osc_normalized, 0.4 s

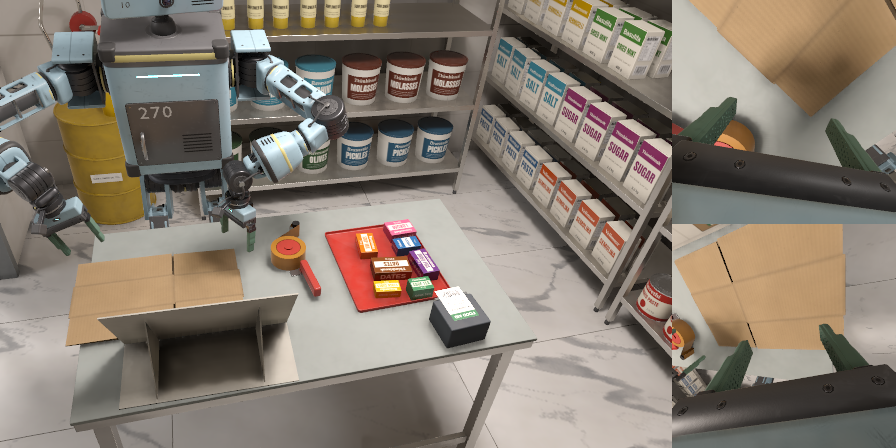R 449 -253 201, 1 34 -94, 1 -94 -34, 83. L 378 142 102, 5 -6 -100, -86 -52 -2, 110. Base. Camera 1617 50 1124, -75 24 -61, 25 96 6

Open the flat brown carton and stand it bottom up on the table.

[0.230, -0.403, -0.423, 0.123, 0.000, 0.004, -0.45, 0.002, -0.003, 0.001, -0.007, 0.005, -0.001, -1.00, 0.000, 0.000, 0.000]
